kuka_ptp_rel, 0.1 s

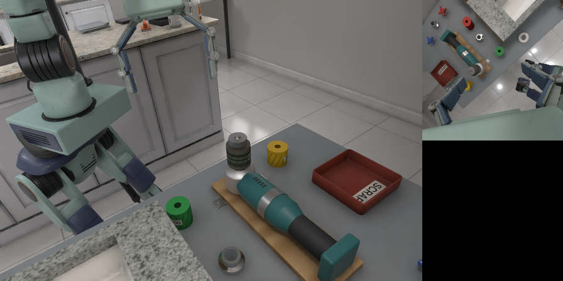R joints 50 -1 50 112 -14 58 67, 450 -54 272, 19 -22 -96, -86 -50 -6, 138. Torso joints 324. Base. Camera 742 -441 476, -42 71 -57, 89 44 -11

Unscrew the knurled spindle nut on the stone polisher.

PTP_REL {A1 -9.54, A2 1.80, A3 -9.72, A4 -2.03, A5 1.41, A6 0.83, A7 7.88}
